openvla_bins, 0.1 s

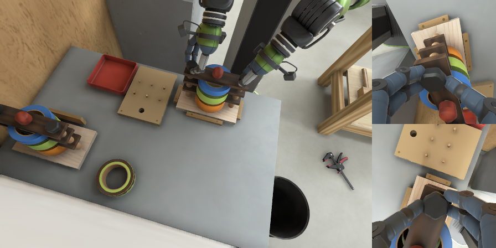R 20 -186 652, -34 41 85, -16 -91 38, 26, tips 0 -21 145, 12 21 146, -12 22 146. L 183 -141 641, -25 23 94, -62 71 -34, 24, tips 0 21 144, 12 -20 146, -12 -20 146. Base. Camera 1521, 6 -42 -91

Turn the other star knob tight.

128 128 128 128 128 128 21 128 127 128 128 129 128 128 129 128 128 128 128 128 128 128 19 128 130 129 128 126 128 128 126 129 128 128 128
